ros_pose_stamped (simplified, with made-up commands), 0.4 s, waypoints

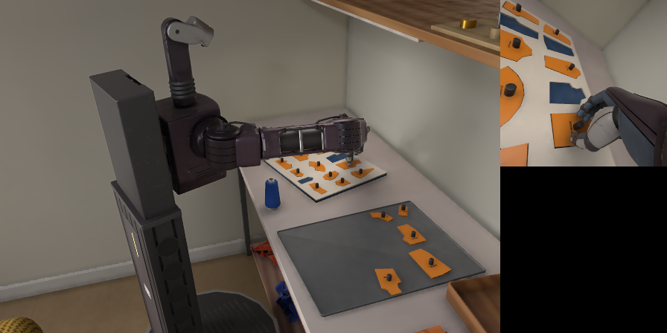R 620 -32 28, 1 3 -100, 72 69 2, 24, tips 12 21 105, 20 58 106, 5 58 105, -8 33 55, -18 33 49. Base. Camera -346 -1002 782, 43 76 -49, 84 -53 -8
pose: {position: {x: 0.6195, y: -0.0322, z: 0.0278}, orientation: {x: -0.390, y: -0.921, z: -0.014, w: 0.003}}
gripper: {position: 0.0242}
thumb: {thumb_x: 0.0123, thumb_y: 0.0210, thumb_z: 0.1046}
index: {index_x: 0.0198, index_y: 0.0578, index_z: 0.1056}
middle: {middle_x: 0.0054, middle_y: 0.0577, middle_z: 0.1051}
ring: {ring_x: -0.0079, ring_y: 0.0334, ring_z: 0.0549}
little: {little_x: -0.0177, little_y: 0.0330, little_z: 0.0495}
base: {forward: 0.0000, left: 0.0000, turn_left: 0.000}

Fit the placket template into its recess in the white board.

pose: {position: {x: 0.6194, y: -0.0326, z: 0.0366}, orientation: {x: -0.390, y: -0.921, z: -0.014, w: 0.003}}
gripper: {position: 0.0243}
thumb: {thumb_x: 0.0123, thumb_y: 0.0206, thumb_z: 0.1048}
index: {index_x: 0.0196, index_y: 0.0583, index_z: 0.1054}
middle: {middle_x: 0.0054, middle_y: 0.0580, middle_z: 0.1052}
ring: {ring_x: -0.0080, ring_y: 0.0341, ring_z: 0.0541}
little: {little_x: -0.0175, little_y: 0.0330, little_z: 0.0503}
